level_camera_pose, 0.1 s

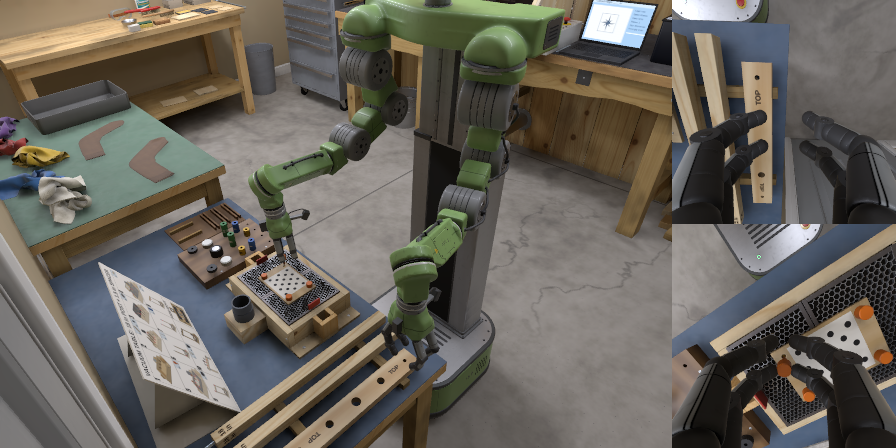R -196 881 1051, 10 99 2, 19 0 -98, 10, tips 19 -13 146, 18 13 146, -18 14 147, -18 -15 147. L 107 843 651, 0 100 0, 66 0 -75, 36, tips 18 26 146, 18 -26 146, -18 -25 147, -18 26 147. Base. Camera 1663, -4 60 80, 100 6 0
R451720513510599502519500402010t500500500i500500500m500500500r500500500 L527711413500600500566500425036t500500500i500500500m500500500r500500500 B500500500

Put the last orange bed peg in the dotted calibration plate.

R451720512510599502519500402010m500489496r500511496
